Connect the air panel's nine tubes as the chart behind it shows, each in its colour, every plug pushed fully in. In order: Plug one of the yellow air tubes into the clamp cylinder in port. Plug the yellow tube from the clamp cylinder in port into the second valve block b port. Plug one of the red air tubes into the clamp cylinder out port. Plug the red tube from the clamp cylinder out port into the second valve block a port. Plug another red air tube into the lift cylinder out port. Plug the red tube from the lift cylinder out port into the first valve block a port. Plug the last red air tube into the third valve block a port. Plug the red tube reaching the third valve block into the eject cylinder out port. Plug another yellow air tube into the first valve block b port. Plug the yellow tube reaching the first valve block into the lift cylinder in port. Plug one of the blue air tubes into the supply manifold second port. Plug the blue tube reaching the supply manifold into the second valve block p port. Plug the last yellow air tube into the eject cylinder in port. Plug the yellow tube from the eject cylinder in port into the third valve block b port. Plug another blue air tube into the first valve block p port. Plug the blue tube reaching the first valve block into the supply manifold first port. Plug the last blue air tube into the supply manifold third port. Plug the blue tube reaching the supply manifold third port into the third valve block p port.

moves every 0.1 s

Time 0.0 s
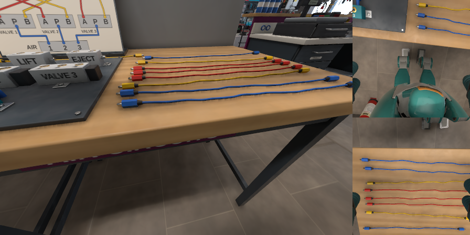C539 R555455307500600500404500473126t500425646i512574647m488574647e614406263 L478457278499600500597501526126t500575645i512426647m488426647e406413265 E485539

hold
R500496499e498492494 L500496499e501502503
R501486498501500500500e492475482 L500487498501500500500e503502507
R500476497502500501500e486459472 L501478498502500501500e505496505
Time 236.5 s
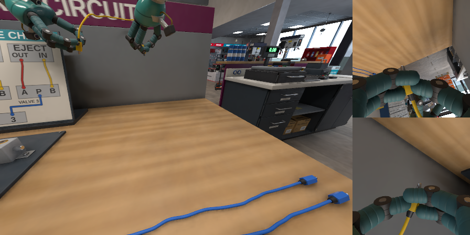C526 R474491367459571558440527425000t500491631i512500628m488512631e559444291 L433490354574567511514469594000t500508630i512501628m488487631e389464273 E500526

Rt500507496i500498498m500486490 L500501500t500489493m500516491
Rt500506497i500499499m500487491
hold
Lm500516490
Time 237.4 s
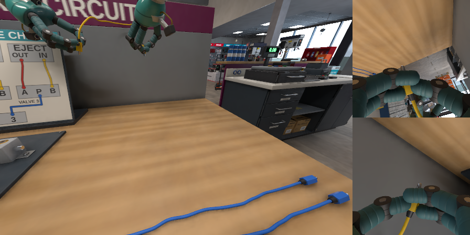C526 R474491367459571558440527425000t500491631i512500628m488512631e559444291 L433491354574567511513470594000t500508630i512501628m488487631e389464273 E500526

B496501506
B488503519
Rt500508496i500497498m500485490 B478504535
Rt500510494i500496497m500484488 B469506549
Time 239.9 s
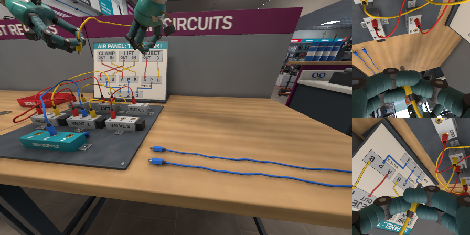C526 R474491367459571558440527425000t500491631i512500628m488512631e559444291 L433491354574567511513470594000t500508630i512501628m488487631e389464273 E500526

R499506500t500510494m500483488 L502506501
R498514501t500508496i500497498m500485490 L504513503
R496526502t500506497i500499499m500487491 L507522505
R494535502 L509527506
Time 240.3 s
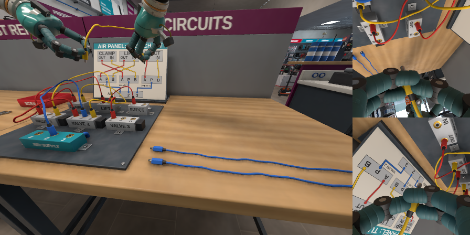C526 R472499368460571558440527425000t500491631i512500628m488512631e558447292 L435498355574567511514470594000t500508630i512501628m488487631e390467274 E500526

R492541502 L508524504
R492543502t500507496i500498498m500486490 L504514503
R493543502501500500500t500509495i500497497m500484489 L501506501
R494542502t500510494i500496497m500483488
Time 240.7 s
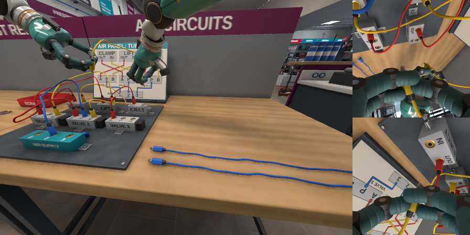C526 R469518368459571558440527425000t500491631i512500628m488512631e554458293 L437503356574567511514470594000t500508630i512501628m488487631e391470275 E500526

R495537502t500508496i500497498m500485490 Lt500490494
R497531501t500506497i500499499m500487491
R498522500 L500499500500501500500
R500514500e495505499
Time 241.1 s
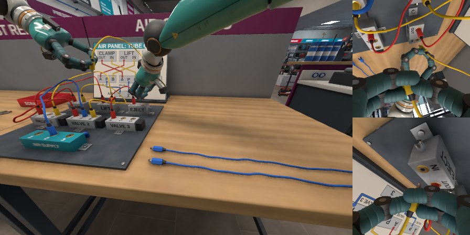C526 R468530369459571558440527425000t500491631i512500628m488512631e550467293 L437503356574567510514470594000t500508630i512501628m488487631e391470275 E500526

R500507500t500507496i500498498m500486490e496501499 L501500500
R500502500t500509495i500496497m500484489e498500500
Rt500510494m500483488e500501501
Rt500508496i500497498m500485490
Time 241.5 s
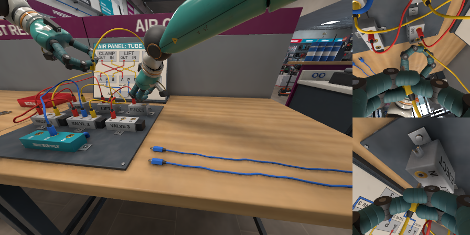C526 R468532369459571558440527425000t500491631i512500628m488512631e550467293 L437504356574567510514470594000t500508630i512501628m488487631e391470275 E500526

Rt500506497i500499499m500487491
hold
hold
Rt500507496i500498498m500486490
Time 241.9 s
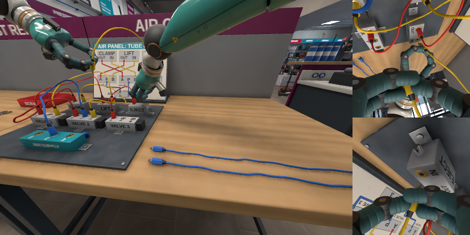C526 R468531369459570558440527425000t500491631i512500628m488512631e550467293 L437503356574567510514470594000t500508630i512501628m488487631e391470275 E500526

R500499500t500509495i500497497m500484489
Rt500510494i500496497m500483488
Rt500508496i500497498m500485490 L500500500
Rt500506497i500499499m500487491
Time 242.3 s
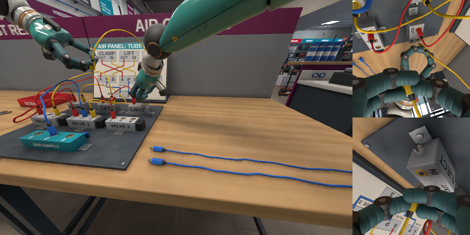C526 R468531369459570558440527425000t500491631i512500628m488512631e550467293 L437503356574567510514470594000t500508630i512501628m488487631e391470275 E500526

hold
hold
R500505501500500499500t500508496i500497498m500485490
R500509501500500498500t500509494i500496497m500484488
R499509500t500510494m500483488
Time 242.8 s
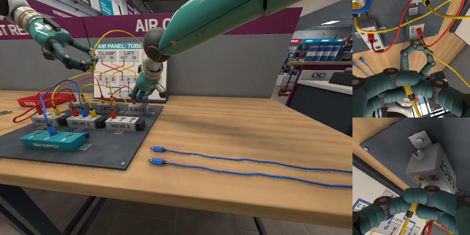C526 R468533369460571558441528425000t500491631i512500628m488512631e549468293 L437503356574567510514470594000t500508630i512501628m488487631e391470275 E500526

R499507500t500507496i500498498m500486490
R500506499t500506497i500499499m500487491
R501505498
R502505497t500508496i500498498m500485490
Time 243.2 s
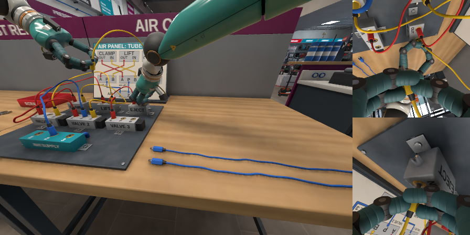C526 R468535369460571558440529425000t500491631i512499628m488512631e548470293 L437503356574567510514470594000t500508630i512501628m488487631e391470275 E500526

R503504496t500510495i500496497m500484489
R504504495t500512493i500495496m500483488
R504505495t500513492i500494496m500482487
R504506495499501499500t500515490i500493495m500481486
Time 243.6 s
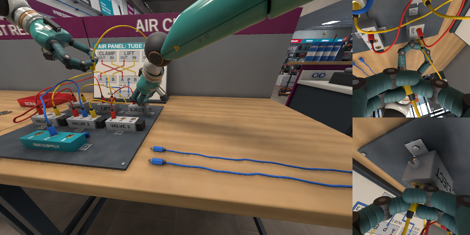C526 R468535367460571559440528425000t500491631i512499628m488512631e550469293 L437504356574567510514470594000t500508630i512501628m488487631e391470275 E500526

R504507495497501498500t500516489i500493494m500480485
R503508497494500495500 Lt500490495m500518488
R502510498491500493500
R502512498490500493500
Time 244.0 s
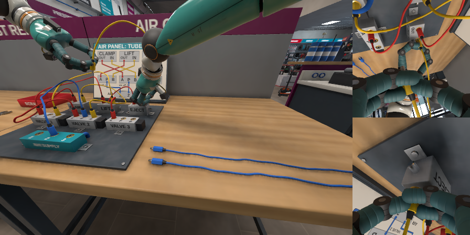C526 R469536367465578553442526423000t500491631i512498628m488512630e547469293 L437504356574567510514470594000t500508630i512501629m488487631e391470276 E500526

R502513497490500493500
R501512497493500496500
Rm500480487
hold
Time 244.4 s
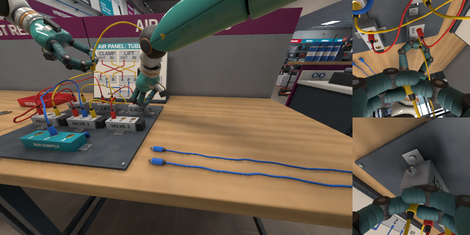C526 R469537367468582548443523421000t500490631i512498628m488512630e543471292 L437504356574567510514470594000t500508630i512501629m488487631e391470276 E500526

hold
hold
hold
hold
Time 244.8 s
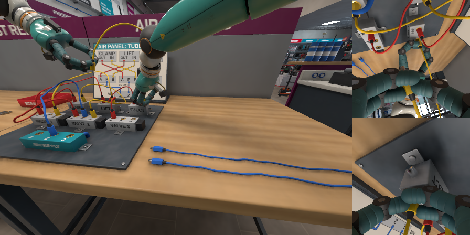C526 R469537367468582548443523421000t500490631i512498627m488512630e543471292 L437504356574567510514470594000t500508630i512501629m488487631e391470276 E500526

R502506497t500509495i500497497m500489494
R501504498t500501500i500500501m500499500
R501503499t500498500i500502500m500501500
R501501500499500499500t500497500i500503500m500503500
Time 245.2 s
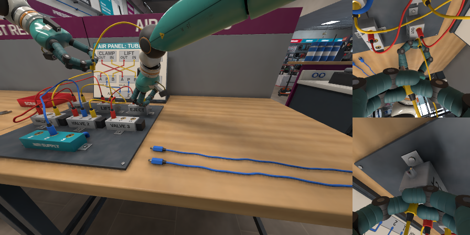C526 R469537367469583547443523421000t500489631i512499628m488513631e542471292 L437503356574567510514470594000t500508630i512501629m488487631e391470275 E500526

R500498501t500496500i500505500m500504500 Lt500492496i500503497m500516489
R500497501t500492501i500513501m500508500 Lt500494497i500502498m500515490
R500496501t500493499i500516502m500507500 Lt500495498i500501499m500514491
R501494500501500500500t500496498i500513502m500503500
